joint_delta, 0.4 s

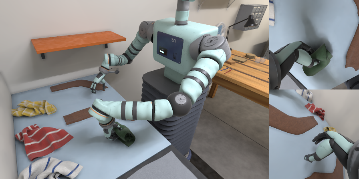R joints 9 37 -17 126 51 -94 55, 414 -230 857, 1 0 -100, 98 18 0, 53, tips 12 6 104, 18 72 105, 4 72 105. L joints 62 27 -52 61 114 -122 88, 470 121 842, -81 -9 -58, -57 -6 82, 9, tips 13 -30 104, 17 -51 104, 4 -53 105. Torso joints 271. Base. Camera 727 594 1414, -49 -69 -53, -83 56 3

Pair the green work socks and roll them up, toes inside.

R500500500500500500500501t500500500i500500500m500500500 L501493501485492505489491t501490497i500506498m500503499 B500500500
